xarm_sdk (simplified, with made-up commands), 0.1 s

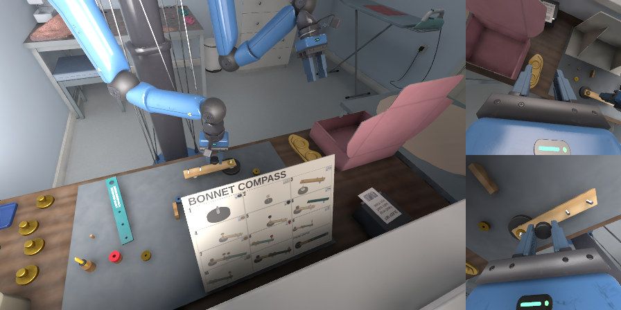R 408 24 91, 0 -1 -100, -50 -87 1, 32. L 444 408 346, 61 0 -79, 0 -100 0, 45. Base. Camera 855 -206 689, -54 38 -75, 53 85 4
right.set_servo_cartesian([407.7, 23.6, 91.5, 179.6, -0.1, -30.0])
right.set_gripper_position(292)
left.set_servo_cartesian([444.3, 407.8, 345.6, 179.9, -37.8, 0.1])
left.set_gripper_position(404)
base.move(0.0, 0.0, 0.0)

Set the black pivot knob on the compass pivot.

right.set_servo_cartesian([403.1, 55.5, 94.1, 179.8, 0.1, -16.6])
right.set_gripper_position(221)
